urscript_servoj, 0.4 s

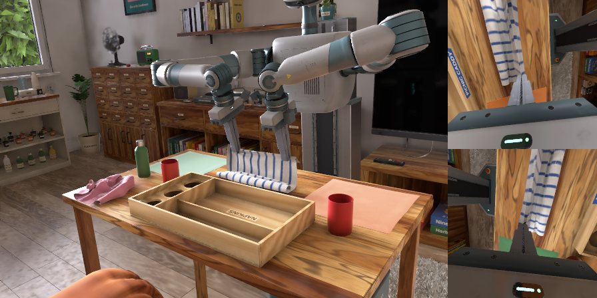R joints 90 26 -92 110 -76 91 -6, 480 -101 99, -25 1 -97, 97 0 -25, 2. L joints 102 33 -109 113 110 -77 -16, 482 99 99, -25 0 -97, -97 0 25, 2. Torso joints 603. Base. Camera 1449 682 460, -73 -63 -28, -64 77 -6
servoj([1.5772, 0.4529, -1.6032, 1.9113, -1.3300, 1.5948, -0.1108]) # right
rq_move(251) # right
servoj([1.7831, 0.5770, -1.8980, 1.9697, 1.9143, -1.3367, -0.2868]) # left
rq_move(251) # left
set_torso([0.603])
set_base([0.000, 0.000, 0.0000])

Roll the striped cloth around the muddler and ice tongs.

servoj([1.5495, 0.3978, -1.5976, 1.6411, -1.2257, 1.6882, -0.3055]) # right
rq_move(249) # right
servoj([1.7213, 0.5122, -1.8708, 1.6948, 2.0506, -1.4761, -0.4956]) # left
rq_move(249) # left
set_base([0.000, 0.000, 0.0005])
